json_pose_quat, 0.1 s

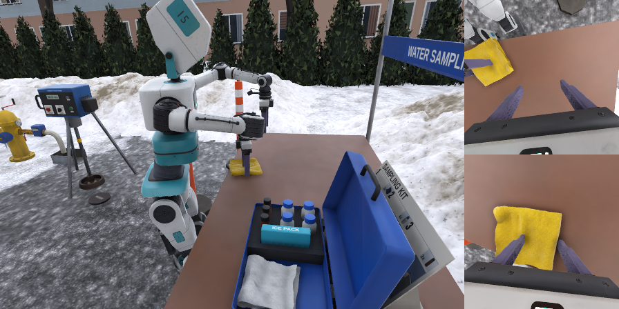R 362 21 20, 0 2 -100, 1 -100 -2, 88. L 504 238 158, 0 0 -100, 30 96 1, 100. Base. Camera 219 -1205 667, 6 91 -42, 100 -8 -5
{"right": {"position": [0.362, 0.021, 0.020], "rotation": [0.011, -1.000, -0.003, -0.002], "gripper": 0.088}, "left": {"position": [0.504, 0.238, 0.158], "rotation": [0.001, 0.150, 0.989, 0.003], "gripper": 0.100}, "base": [0.000, 0.000, 0.000]}

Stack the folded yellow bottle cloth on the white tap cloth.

{"right": {"position": [0.362, 0.020, 0.017], "rotation": [0.011, -1.000, -0.002, -0.002]}}
